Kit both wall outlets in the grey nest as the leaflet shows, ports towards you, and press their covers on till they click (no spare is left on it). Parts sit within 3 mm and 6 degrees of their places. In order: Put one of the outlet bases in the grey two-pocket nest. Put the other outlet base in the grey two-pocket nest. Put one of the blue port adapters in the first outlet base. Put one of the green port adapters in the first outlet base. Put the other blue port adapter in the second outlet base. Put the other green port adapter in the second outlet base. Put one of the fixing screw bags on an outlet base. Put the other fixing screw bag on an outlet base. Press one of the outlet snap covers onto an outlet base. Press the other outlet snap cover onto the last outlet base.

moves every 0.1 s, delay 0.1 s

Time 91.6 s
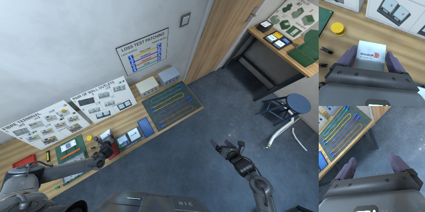C569 R599697263492577564599514496094e591623146 L394734270459572556580500560085e373624220

L546501471501507501500
L540503475500506501500
L527504484500504500500
L514505491500502500500
L505503496500501500500
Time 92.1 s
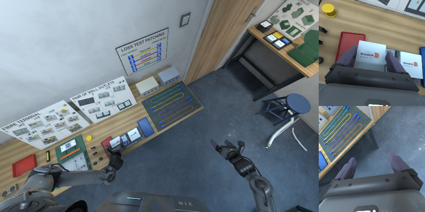C569 R598697262492577564599513496094e591623146 L411736259464572559585500552085e382633218

L502501499
hold
hold
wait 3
L504501503500500501500
L508502505
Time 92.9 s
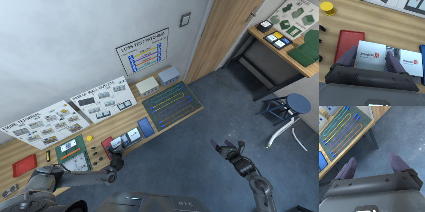C569 R599697262492577564599514496094e591623146 L412736259464572559586500552085e383634218

L512503509499500502500
L514503511498500503500
L514503511498500503500
L513503509
L507505505499500501500
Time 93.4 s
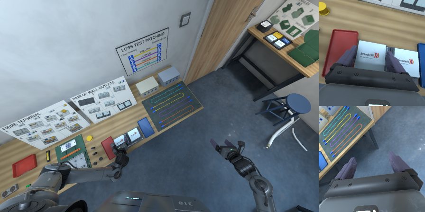C569 R599697262492577564599513496094e591623146 L419738264461571558585505552085e389638221

L502506501
L501504500
L502502500501500499500
L501502501502500497500
L500503500502500495500
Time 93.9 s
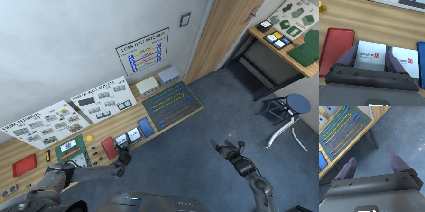C569 R599697263492577564599513496094e591623146 L420740265461571558585505552085e390639220

L500503500502501496500
hold
L501501500500500500500
hold
hold
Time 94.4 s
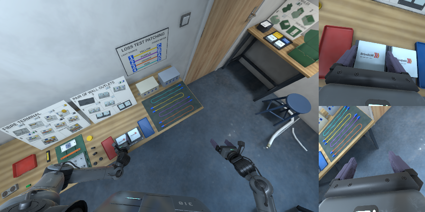C569 R599697262492577564599514496094e591623146 L420740265464572560586500552085e389638220

L500502500
L500503500
L500505500
L500506500
L500507500
L500508500
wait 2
L500504500
L500501500499500500510
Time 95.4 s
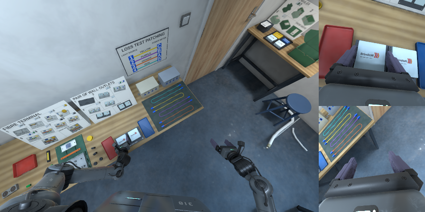C569 R598697263492577564599514496094e591623146 L420741265464571560586500552085e390639220

L500500500
hold
hold
hold
hold
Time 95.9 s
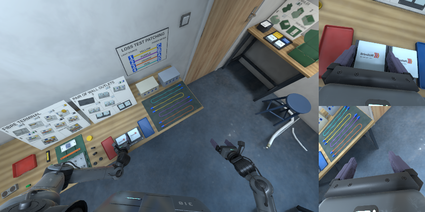C569 R599696262492577564599514496094e591623146 L420740265464572560586500552094e389638220

L500499500
L500493500
L501485500
L504472498
L509462495
